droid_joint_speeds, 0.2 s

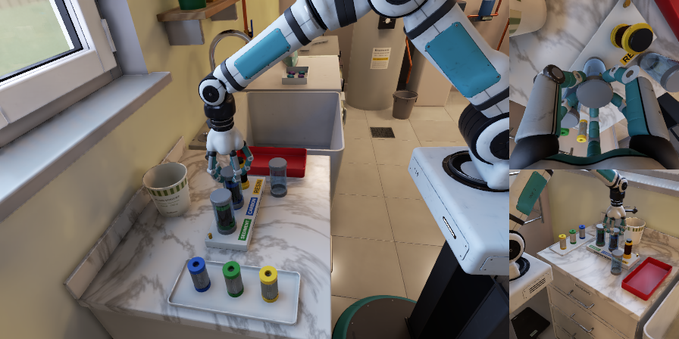R joints 10 36 88 0 56 -170, 651 -99 158, 0 0 -100, -94 35 0, 52, tips 0 -34 146, 33 -11 146, 20 28 146, -19 27 146, -31 -10 146. Torso joints 847. Base. Camera 479 556 650, 12 -80 -59, -99 -9 -8

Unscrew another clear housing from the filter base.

[0.00, 0.02, -0.02, 0.00, 0.00, 0.04, 0.67, 0.000, -0.015, 0.003, 0.022, -0.007, 0.006, 0.012, 0.020, 0.006, -0.015, 0.016, 0.005, -0.021, -0.008, 0.006, 0.000, 0.000, 0.000, 0.00]
